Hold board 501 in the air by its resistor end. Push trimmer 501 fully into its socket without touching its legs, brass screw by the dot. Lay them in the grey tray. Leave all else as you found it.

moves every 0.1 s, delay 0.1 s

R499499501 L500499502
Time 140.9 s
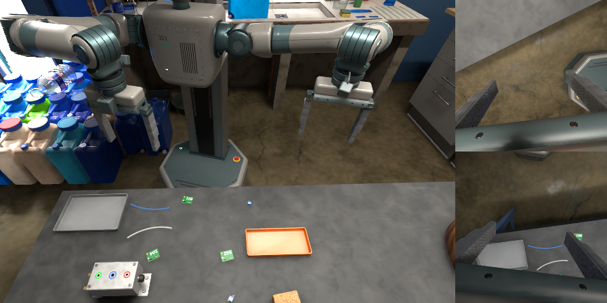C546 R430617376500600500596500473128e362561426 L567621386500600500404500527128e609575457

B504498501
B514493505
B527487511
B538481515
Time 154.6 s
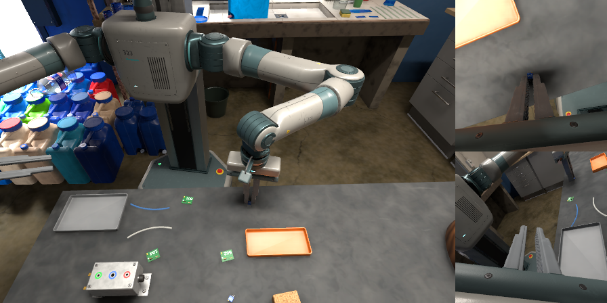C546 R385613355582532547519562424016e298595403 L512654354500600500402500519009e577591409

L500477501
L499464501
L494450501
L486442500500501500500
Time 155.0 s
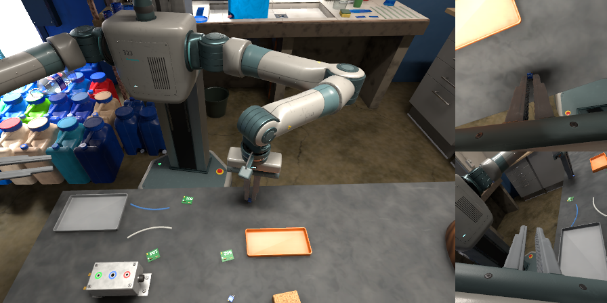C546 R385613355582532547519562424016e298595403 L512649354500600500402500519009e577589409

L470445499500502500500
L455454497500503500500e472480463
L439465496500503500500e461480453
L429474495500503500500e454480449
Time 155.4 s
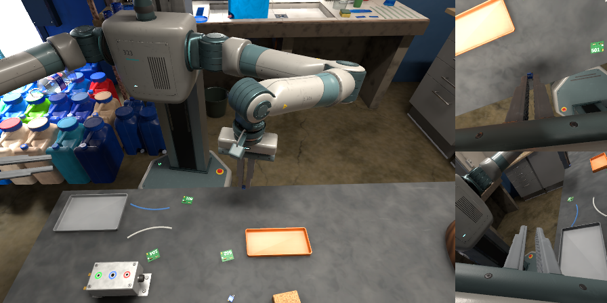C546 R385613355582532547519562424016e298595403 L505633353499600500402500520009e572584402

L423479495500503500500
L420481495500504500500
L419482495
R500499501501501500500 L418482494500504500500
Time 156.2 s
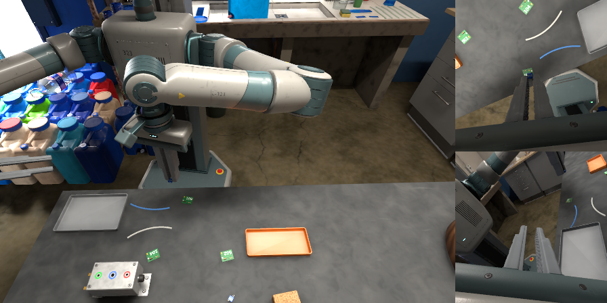C546 R386613354586528543515567427016e295597405 L455620348500600500404500527009e531570370

R518493486534535491500 L419482495499504501500e425472479
R519493484536538490500 L420482495e425477483
R518494483537539490500 L427484495499503501500
R517496482537539490500 L436486496
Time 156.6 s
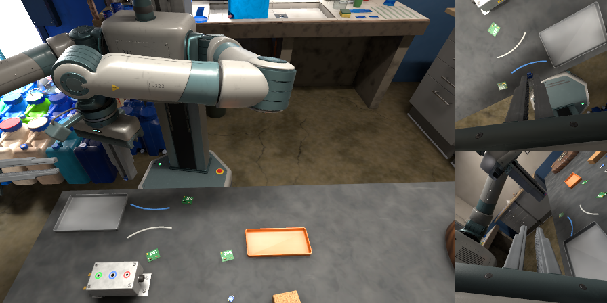C546 R391611351597511520501585447016e288601413 L432615346500600500405500531009e514563365

R514496483535536490500 L450489497500502501500
R512498485531532491500 L464492498
R509499489524525493500 L478495499
R507500492517518496500 L488497499
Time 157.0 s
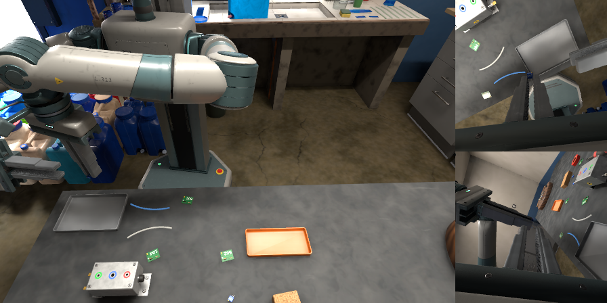C546 R396610345598500480498599486016e278604426 L414611345500600501406500533009e495560363

R505500496511512497500 L495498500499500500500
R503499498
R502499500503504499500
hold
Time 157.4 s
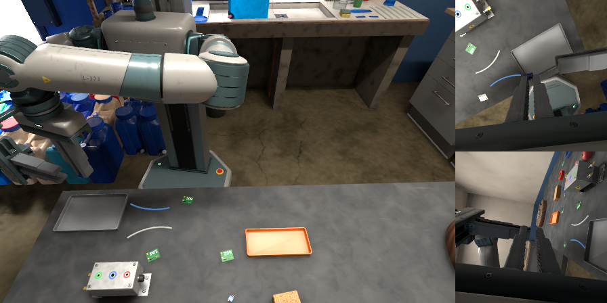C546 R398610343595500467500600499016e277604428 L411611345500600500406500533009e493560363

hold
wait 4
R502499500 L502499501
R503498500 L503499500
hold
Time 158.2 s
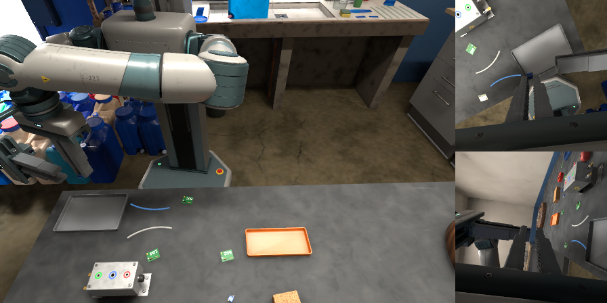C546 R398610343594500466500600500016e277604428 L411611345500600500406500533009e493560363

hold
R502499501
hold
hold
R511499498
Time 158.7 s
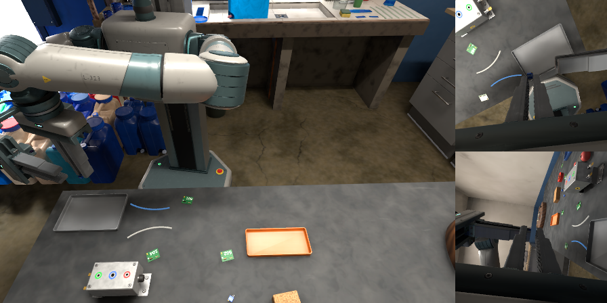C546 R398610343594500466500600500016e277604428 L412611344500600500406500533009e493560363

R520498494500499501500
R528498492
R529498491
R526498493500500500500
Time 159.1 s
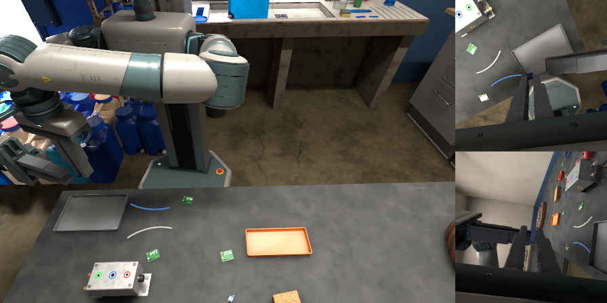C546 R405610340594500467500600500016e281604422 L412611344500600500406500533009e493560363

R521498495
R515499497 L501499502
R511499498
R510499499500500500484
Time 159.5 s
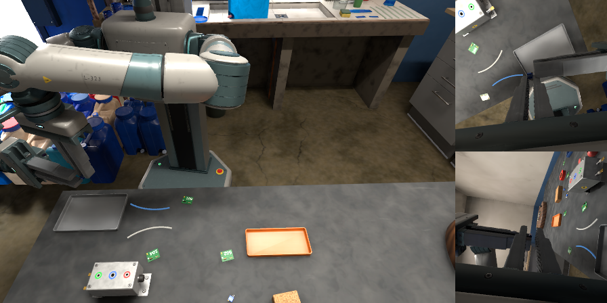C546 R409610339594500467500600500016e283604420 L413611344501600499405501532009e493559363

hold
hold
hold
hold
hold
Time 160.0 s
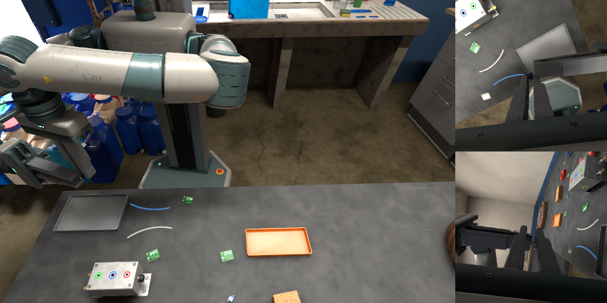C546 R409610339595500468500600500016e284605419 L413611344502600499405502532009e494559363

hold
hold
hold
hold
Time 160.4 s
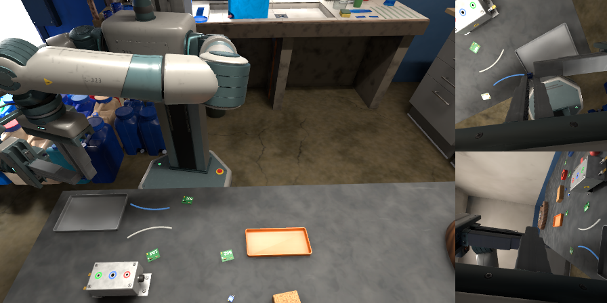C546 R409609339595499468501600500000e284605419 L413612344502600499405502532009e494560363

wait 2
R502503501500501501516
R497502503
R495499503
R494498503500500501500
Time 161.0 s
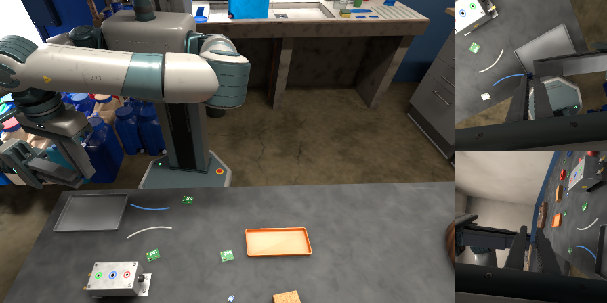C546 R409610339594499467501600500016e283605420 L412610344501600499405501532009e493559363

R495499501
R496499501
hold
hold
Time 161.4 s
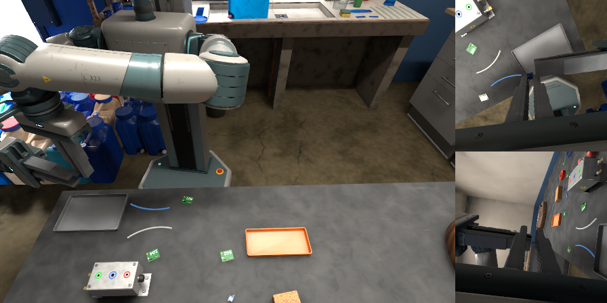C546 R407610339595500467500600500016e282604421 L412611345500600500406500533009e493560363

hold
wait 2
R503499500
R505499499500501500500
R507499498
